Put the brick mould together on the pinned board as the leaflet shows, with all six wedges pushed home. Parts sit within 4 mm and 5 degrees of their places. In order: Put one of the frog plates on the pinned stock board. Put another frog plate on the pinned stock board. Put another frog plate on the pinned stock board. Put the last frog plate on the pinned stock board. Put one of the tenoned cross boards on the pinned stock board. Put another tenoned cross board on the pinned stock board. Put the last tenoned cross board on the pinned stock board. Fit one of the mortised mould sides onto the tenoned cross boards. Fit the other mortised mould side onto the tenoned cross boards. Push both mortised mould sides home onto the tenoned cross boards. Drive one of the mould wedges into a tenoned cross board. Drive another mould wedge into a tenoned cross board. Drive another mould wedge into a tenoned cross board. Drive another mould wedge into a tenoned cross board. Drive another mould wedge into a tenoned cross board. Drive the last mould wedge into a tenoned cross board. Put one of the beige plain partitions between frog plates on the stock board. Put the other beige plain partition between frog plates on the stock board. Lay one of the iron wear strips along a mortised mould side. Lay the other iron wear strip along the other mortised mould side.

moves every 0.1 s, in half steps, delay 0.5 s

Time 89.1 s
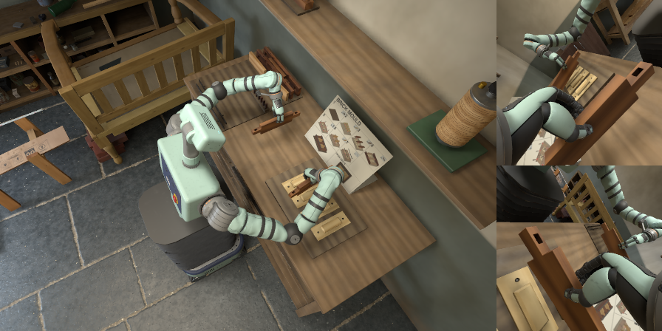C560 R576806399512599509433501575014t516524604i518551606m504550605e549799333 L541796481500600500457500590016t513476604i518448605m504448605e466777511

B497456500
B497461500
Rt501528488 B498466500
B498471500
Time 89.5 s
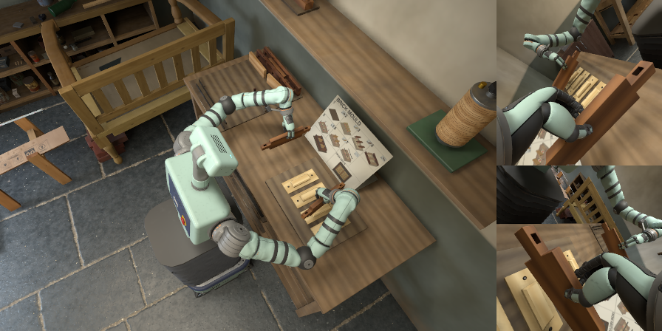C560 R586806377512599509433501574014t516524604i520550606m504551605e559799311 L552796458500600500457499590016t513476604i518448605m504448606e476777489

B499475500
B499480500
B499486500
B499492500
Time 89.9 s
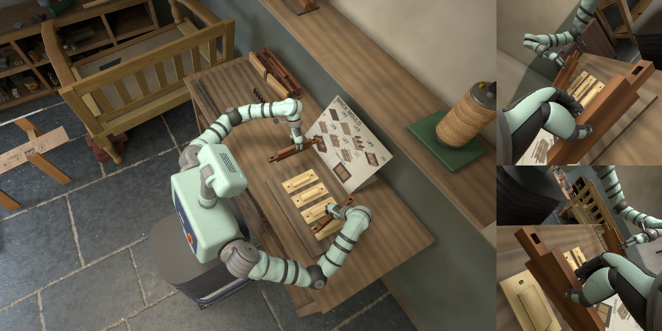C560 R594806360512599509433501575014t515524604i520550606m504551605e566799295 L559796442500600500457499590016t513476604i518448605m504448606e483777473

hold
hold
hold
hold
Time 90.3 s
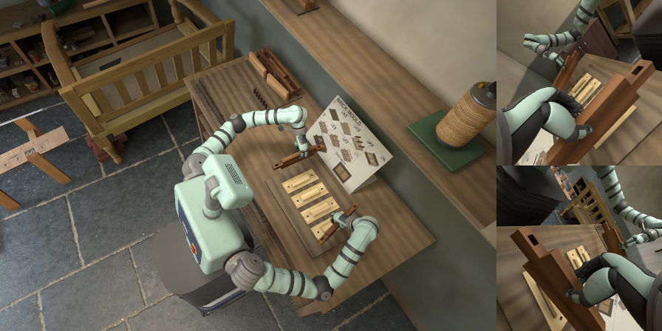C560 R598806352512599509433501574014t514524604i520550606m504551605e570799286 L563796434499600500457499590016t513476604i518448605m504448606e487777464

hold
hold
hold
hold
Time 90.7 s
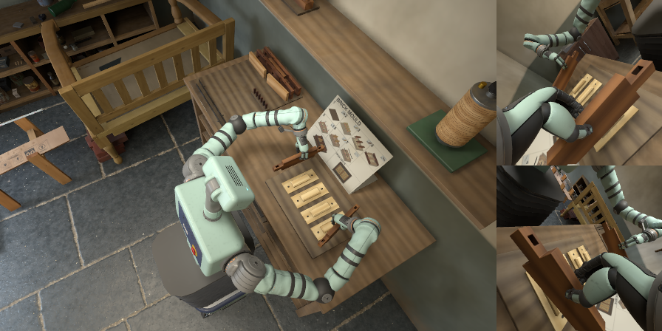C560 R597805352512599509433502574014t514524604i520550606m504551605e570799286 L563796434500600500457500590016t513476604i518448605m504448606e488777464

R499512498504508499500 L497522499t500491498m500505497
R501530496509516497500 L501548497499500498500
R502542493511520496500 L502568495499500496500
R504546492513522495500 L502576495501500496500
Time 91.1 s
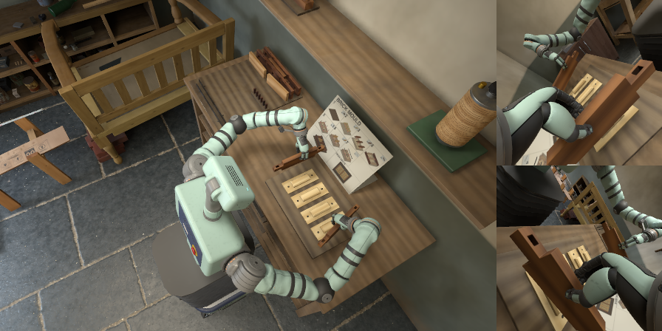C560 R598806352512599509433501574014t514524604i520550606m504551605e570799286 L563796433500600500457500590016t513476604i518448605m504448606e488777464

R504544492513522495500e460564506 L501572496501500496500
R502536493511518494500e461556510 L501562496
R500528494509514495500 L499548498499498498500
R501522496506512498500 L499534498
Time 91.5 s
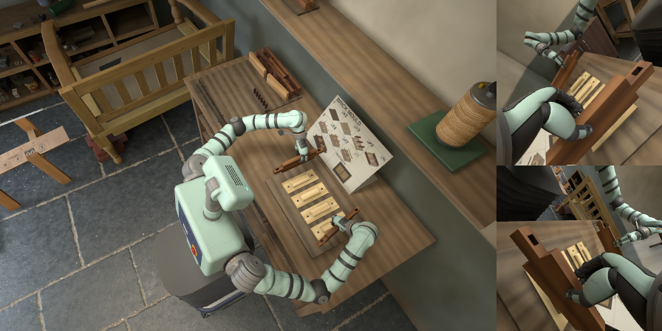C560 R598812351515598513441498581014t514524604i520550606m504552605e566808284 L563806433501600500457501590016t513476604i518448605m503448605e486783463

R499510498t504528488i496479490 L497516499499500498500
hold
L497494499
hold
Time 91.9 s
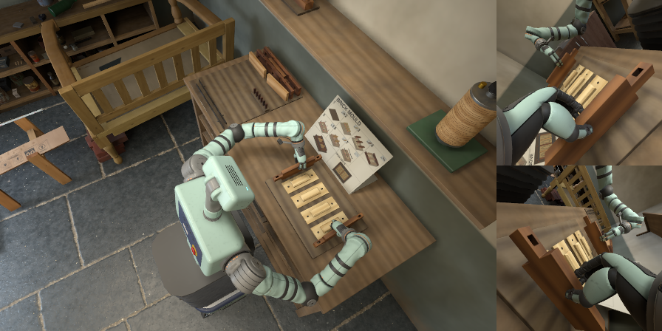C560 R600821350520596519453492588014t514524604i520550606m504552605e558820285 L564821433503600500457502590016t513476604i518448605m503448605e485792462

hold
hold
R497500499501498497500 L497500499
R496504499501496496500 L496506499501500502500
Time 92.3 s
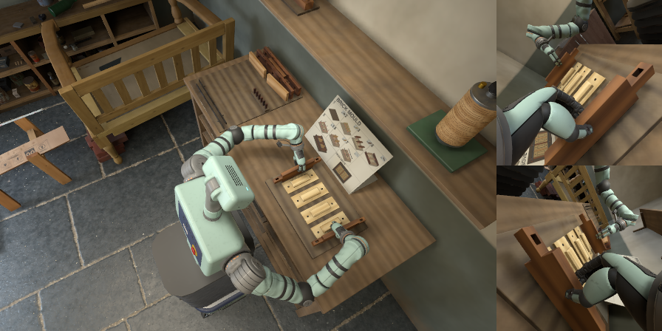C560 R600823350520596519455492589014t515524604i518550606m504551605e556822285 L564823432503600499457502590016t513476604i518448605m503448605e484794461

R496508499501496497500 L496508499
R497510499 L497508499
R497510499t501528488i499480491 L497508499
R497510499 L497508499
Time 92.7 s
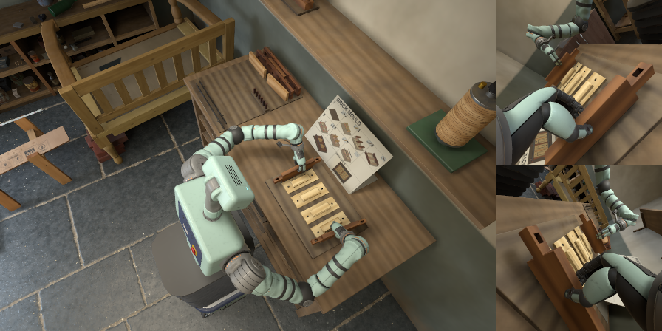C560 R600823350521596520455492589014t515524604i517550606m504551605e556822285 L564824432503600499457502590016t513476604i518448605m503448605e484794461

R497510499
hold
L497496499
hold
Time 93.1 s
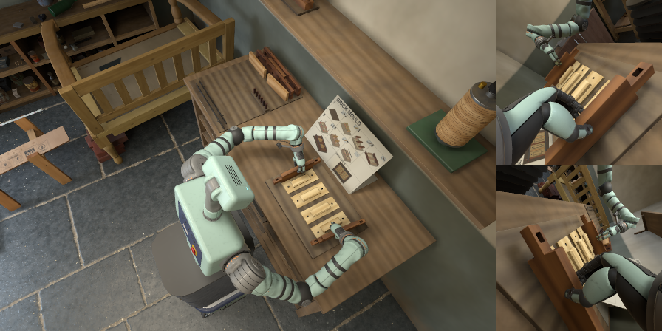C560 R600825350522595521453491588014t514524604i518550606m504550605e555823285 L564827432502600499457502590016t513476604i518448605m503448605e484795461

hold
hold
R497498499t502522493i498484494m500494498 Lt500493498i500503499m500504498
Rt501508498i499495498m500498499 Lt500498500i500501500m500501500
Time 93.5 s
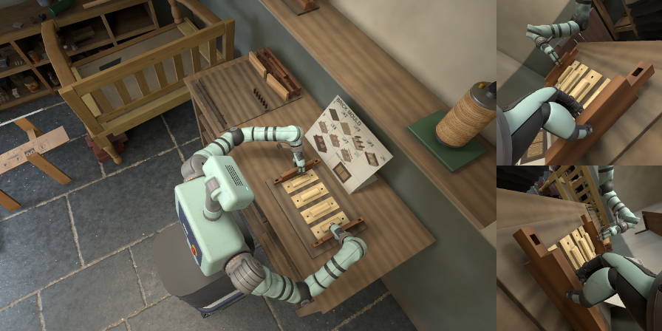C560 R600827350521596521453492588014t514524604i519550606m504551605e554824285 L564828432502600499457502590016t513476604i518448605m503448605e484796461

Rt500499500i500501500m500501500 Lt500501500i500499500m500499500
Rt500499500m500501500 Lt500501500i500498500m500499500
Rt500499500i500502500m500502500 Lt500502500i500498500m500498500
Rt500498500i500502500m500502500 Lt500502500i500497500m500497500
Rt500495499i500507499m500506499 Lt500505500i500494500m500493500
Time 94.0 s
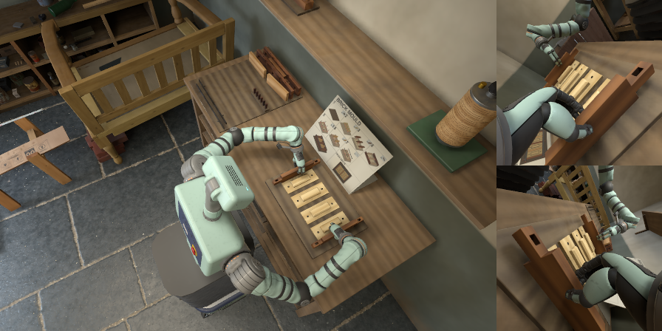C560 R600827350521595521453492588014t514524604i520550606m504551605e554824285 L564828432502600499457502590016t513477604i518448605m503448605e484796461

R498496501t500493500i499510499m500508500 Li500494500m500493500
Rt500496500i499508499 Li500495500
Rt499499500 Lm500497500
Ri499501500
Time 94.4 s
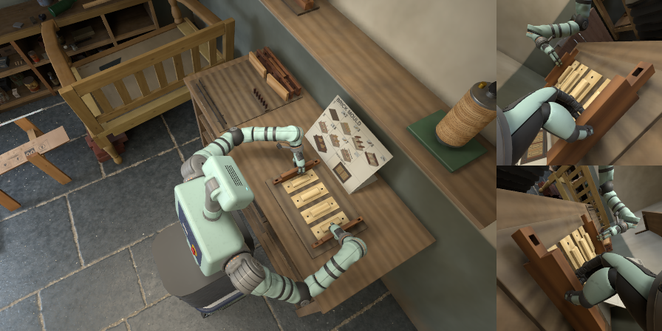C560 R600827350522595521453492588019t513521605i520553606m504553605e554824285 L564828432502600499457502590020t513479605i518446605m503446605e484796461

hold
Rm499500500
hold
hold
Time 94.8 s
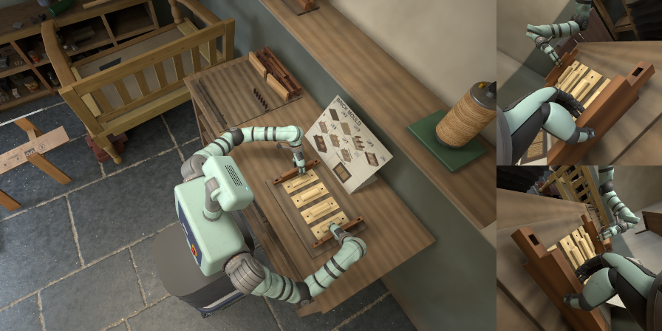C560 R600827350522595521453492588032t513516604i519561605m504561605e554824285 L564828432502600499457502590031t513483605i518439605m503439605e484796461

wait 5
Le505514490
Le511534477
Le514546467
Le516548461
Le519544457
Le516532462
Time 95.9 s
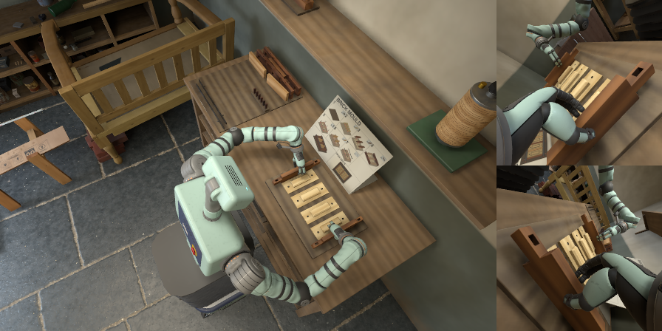C560 R600827350522595521453492588032t513517604i518562605m503562605e554824285 L564827432502600500457501590032t513483605i518439605m503438605e484797460

hold
hold
R497488499 L496464501i500499500
R497478499 L492436507500494500500t500502500i500498500m500498500
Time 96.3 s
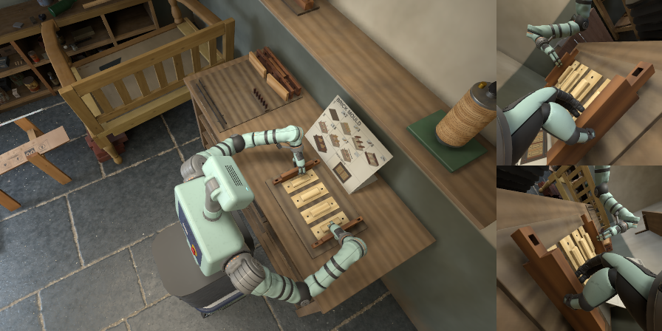C560 R600827350522595521453492588032t513517604i518562605m503562605e554824285 L564827432502600499457502590032t513483605i518439605m503438605e487807452

R497470499 L470446534500474500500
R497466499e514486504 L445468566500452500500e432510543
R496460499500504500500 L432484583500440500500e413520541
R495460498501510502500 L428494589498436501500e405518538
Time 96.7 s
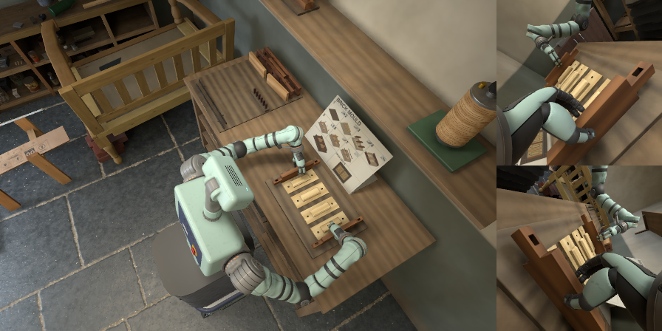C560 R600827350521595521453492588032t513517604i518562605m503562605e554824285 L564827432502600499457502590032t513483605i518439605m503438605e488808451

R495470493501516504500 L427498587498436501500e403512532
R494484489500520506500 L424498584500438500500e405508525
R492492488498522507500 L417498582501438502500e400504518
R492494488498524507500 L406498578501440502500e396500511
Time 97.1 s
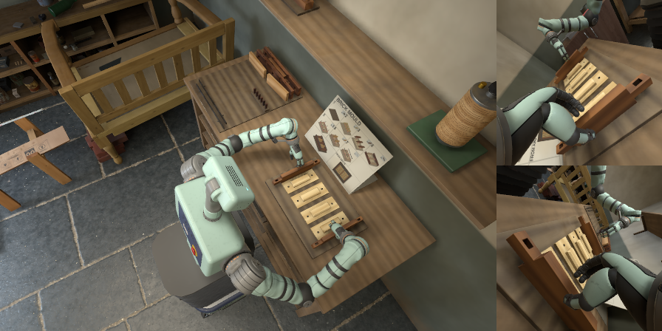C560 R600821350522595521453492588032t513517604i518562605m503562605e557821284 L556817442503600500435501576035t512485605i518437605m503436605e475807460

R492494488500524506500 L400498571501444502500e393496504
R494494489499524504500 L395498564500448500500e395496497
R494494489499524504500 L391498558500452500500e396496488
R493494487498524507500 L388500550499454503500e402498480
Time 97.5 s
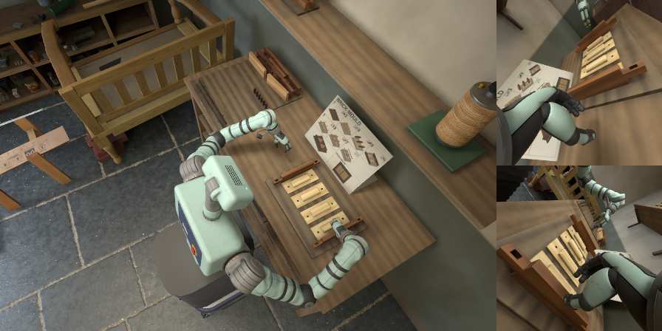C560 R599816348521596518466490593032t513517604i518562605m503562605e557820281 L540817462502600501407502537036t512485605i518437605m503436605e452810466

R493494487498524507500 L384498545499458503500e407498471
R492494488500524506500 L383498541499460503500e413502463
R492494488500524506500 L382500539499462503500e419504456
R494494489498524507500 L380500538501462502500e426506452
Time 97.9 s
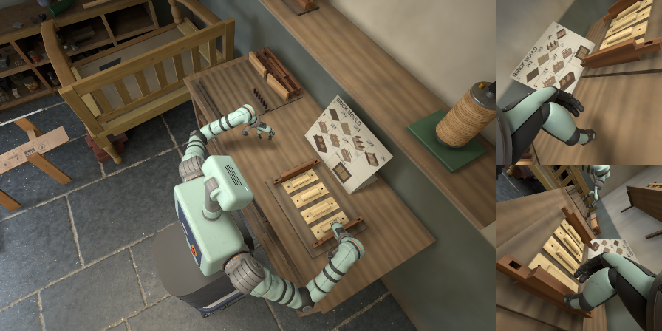C560 R597816346519597513484490598032t513517604i518562605m503562605e555821278 L517817477502600502400502495036t512485605i518437605m503436605e428809465

R494494489498522507500 L380500538501462502500e434508451
R493494487500522506500 L382500537499462503500e442508450
R493494487499524504500 L380500532499462503500e448506448
R493494487499524504500 L378500528499460503500e452506447
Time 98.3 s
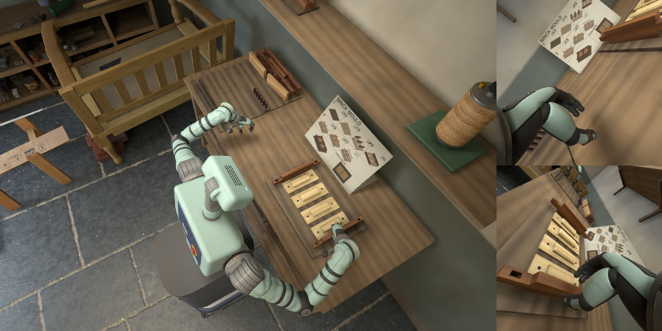C560 R596815343516598509503490599032t513517604i518562605m503562605e554821275 L492817487502600501407502464036t512485605i518437605m503436605e408810456

R493494487498524507500 L376500520499458503500e455504444
R494494489498524507500 L376500514499454503500e459504443
R494494489500522506500 L375502506498452501500e462504439
R493494487500522506500 L373502496498450501500e463504437
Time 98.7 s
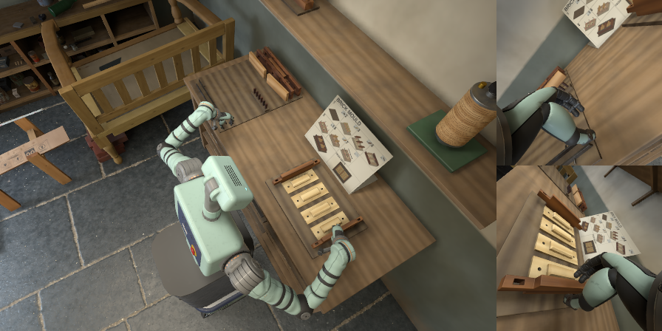C560 R595814341513599506521492597032t513517604i518562605m503562605e554820272 L466817496501600501421502439036t512485605i518437605m503436605e394811445

R493494487499522504500 L375500487499448503500e464500434
R494496489499520504500 L376502478499446503500e470500432
R495494491499516504500 L379502469498444501500e473498429
R497494491499516504500 L380502462498442501500e475496428
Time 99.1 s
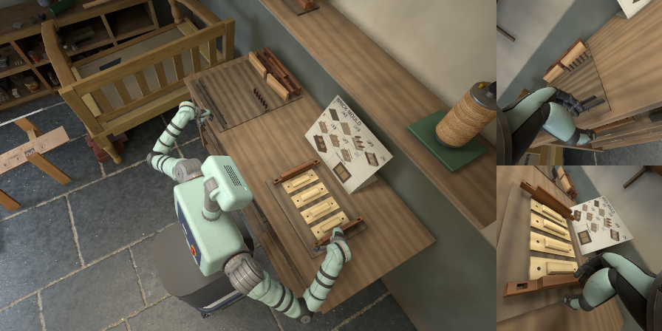C560 R593813339509600503539494592032t513517604i518562605m503562605e553819269 L439817500500600501445501416036t512485605i518437605m503436605e384812432

R497496492499514504500 L381502457498442501500e480496431
R495496493499512504500 L385504456498444501500e486496435
R495494493499512503500 L397504460498450501500e490494446
R496496495499510503500 L411502464498456501500e494496458
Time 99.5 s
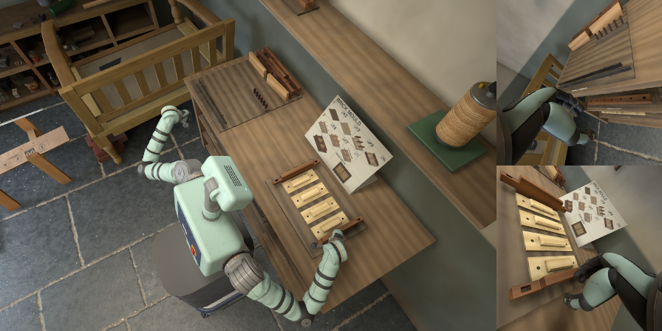C560 R592813337505600501553496584032t513517604i518562605m503562605e554816266 L412817497500600501482501402036t512485605i518437605m503436605e377812417

R499496496499508503500 L431502471498464501500
R499496496501508502500 L450504479497476499500
L473502488498488501500
L490500495500496500500
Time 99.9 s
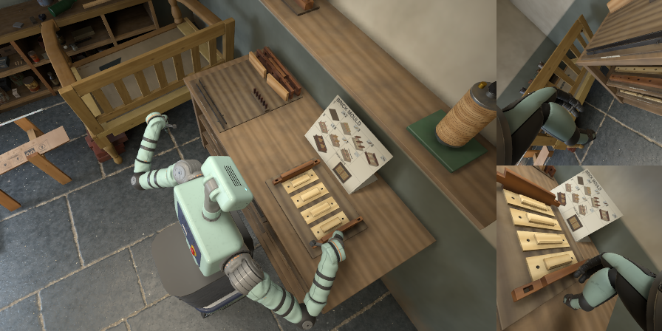C560 R591812335502600500562498578032t513517604i518562605m503562605e555814264 L387816488500600501524501403036t512485605i518437605m503436605e374810403

hold
hold
hold
hold
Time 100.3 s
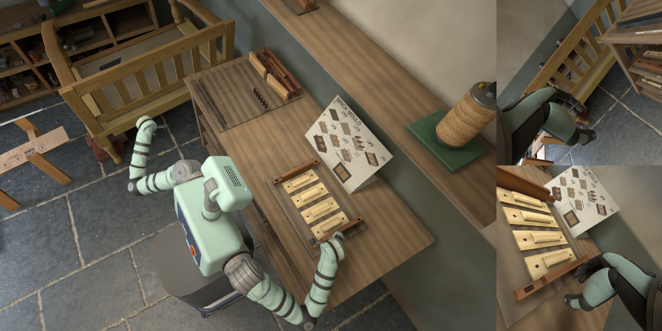C560 R591812335500600500567500574032t513517604i518562605m503562605e555813263 L374817483500600500546500411036t512485605i518437605m503436605e373809398

hold
R499496496 L501498497
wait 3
B499501499
B497503496
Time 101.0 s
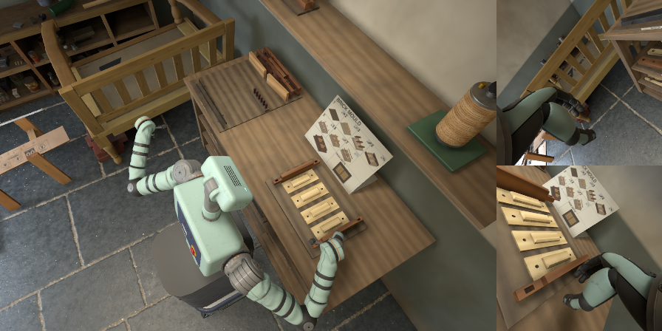C560 R591812335500600500567500574032t513517604i518562605m503562605e555813263 L374817483500600500547500412036t512485605i518437605m503436605e373809398

B494506492
B491510488
B488514484
B485518480
B482521476
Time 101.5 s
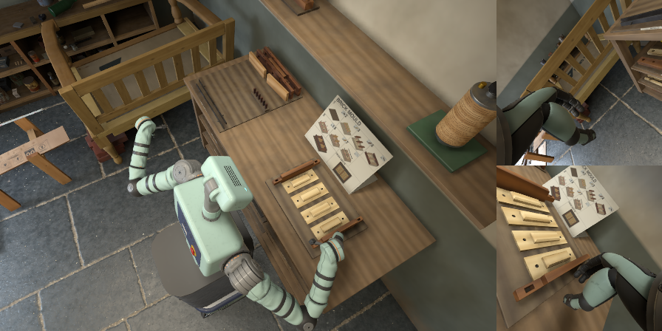C560 R591812334500600500567500574032t513517604i518562605m503562605e554813263 L374817483500600500546500411036t512485605i518437605m503436605e373809399

B479524472
B476527468
B473531465
B471534461
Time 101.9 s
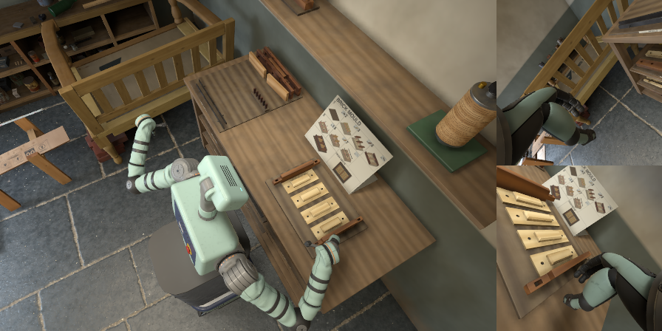C560 R584812330500600500570500571032t513517604i518562605m503562605e543813261 L374817488500600500543500410036t512485605i518437605m503436605e368809405

B469537458
B467539455
L499500503 B465542452
B463545449
